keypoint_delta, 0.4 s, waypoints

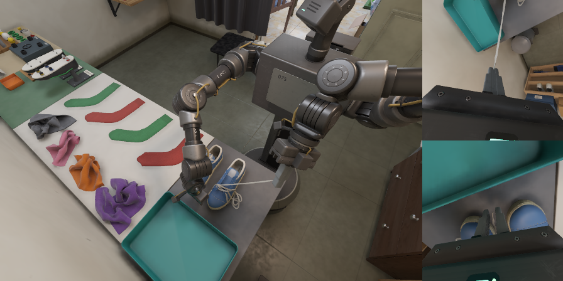R -97 873 283, 0 100 0, -72 0 69, 14. L 162 519 209, -34 81 -47, 92 40 4, 0. Base. Camera 920, -4 83 56, 100 4 0

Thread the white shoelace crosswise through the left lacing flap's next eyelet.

R500500499500500501500500501 L554432484481472468475464472 B500500500
